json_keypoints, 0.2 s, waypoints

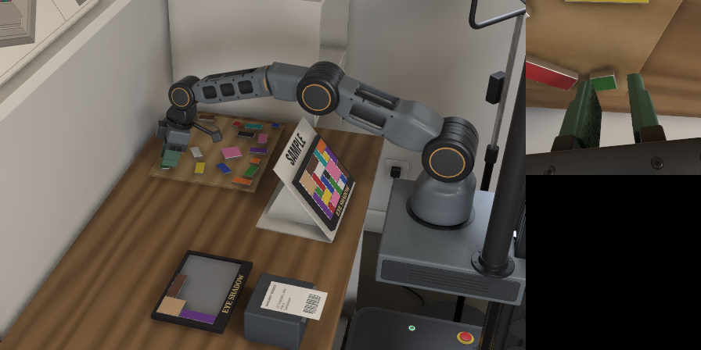R 737 -27 47, 26 12 -96, -41 91 0, 27. Base. Camera 110 1479 1111, 20 -80 -57, -97 -25 1
{"arm": {"points": [705.2, -41.2, 161.7, 746.3, -48.6, 46.7, 726.8, -5.6, 46.7]}, "base": [0.0, 0.0, 0.000]}

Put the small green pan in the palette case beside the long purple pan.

{"arm": {"points": [713.5, -43.5, 160.1, 759.8, -48.8, 47.0, 740.5, -5.6, 47.0]}}
